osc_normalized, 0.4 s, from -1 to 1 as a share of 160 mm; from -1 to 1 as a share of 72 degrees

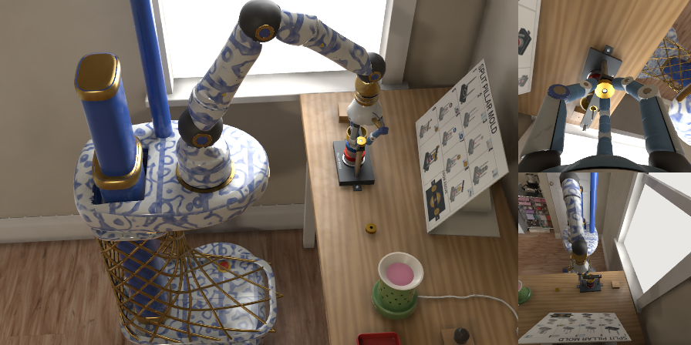R 480 56 167, -1 0 -100, -99 13 0, 25, tips 0 -20 147, 18 10 148, -18 11 147. Base. Camera 179 -1242 1537, 1 66 -75, 100 -4 -2

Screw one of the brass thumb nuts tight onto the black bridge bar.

[0.000, -0.002, -0.001, -0.005, -0.003, -0.673, 0.89, 0.000, 0.067, -0.037, -0.088, -0.049, -0.051, 0.081, -0.050, -0.050, 0.000, 0.000, 0.000]
